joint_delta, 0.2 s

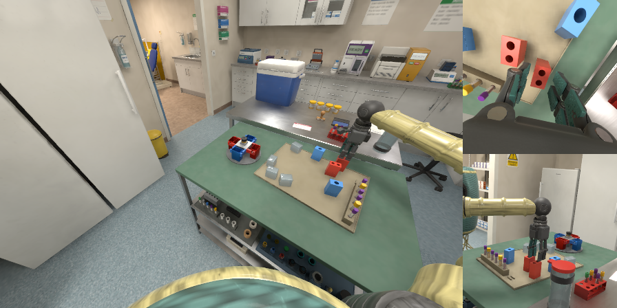R joints 95 86 89 93 89 94 -40, 618 -735 121, -1 -1 -100, 73 -68 0, 46. Torso joints 640. Base. Head -12 40. Camera 134 -40 640, 75 -14 -64, -20 -98 -2

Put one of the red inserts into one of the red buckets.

R493503492497504483490500 B500500500 E500500
